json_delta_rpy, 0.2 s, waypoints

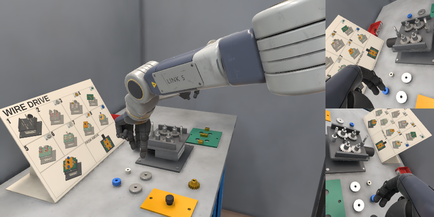R 453 -269 169, -1 0 -100, 71 71 -1, 22, tips 15 29 124, 23 66 125, 6 65 125, -10 40 66, -22 39 59. L 458 267 169, 0 0 -100, -71 70 0, 38, tips 15 -20 124, 24 -73 126, 7 -73 125, -10 -40 66, -21 -39 60. Base. Camera 189 797 486, 34 -88 -33, -93 -35 0

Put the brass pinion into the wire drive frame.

{"right": {"position": {"x": -7.5, "y": -1.1, "z": 3.4}, "rotation": {"roll": 0.0, "pitch": -0.4, "yaw": 0.0}, "thumb": {"thumb_x": 0.1, "thumb_y": -0.2, "thumb_z": 0.0}, "middle": {"middle_x": 0.0, "middle_y": -0.3, "middle_z": 0.0}, "ring": {"ring_x": 0.0, "ring_y": 0.1, "ring_z": -0.4}, "little": {"little_x": 0.5, "little_y": 0.1, "little_z": -0.7}}, "left": {"position": {"x": -7.5, "y": -0.6, "z": 3.9}, "rotation": {"roll": 0.0, "pitch": -0.5, "yaw": 0.0}, "thumb": {"thumb_x": 0.0, "thumb_y": 0.2, "thumb_z": 0.0}, "ring": {"ring_x": 0.0, "ring_y": 0.0, "ring_z": -0.1}, "little": {"little_x": -0.4, "little_y": 0.0, "little_z": -0.5}}}
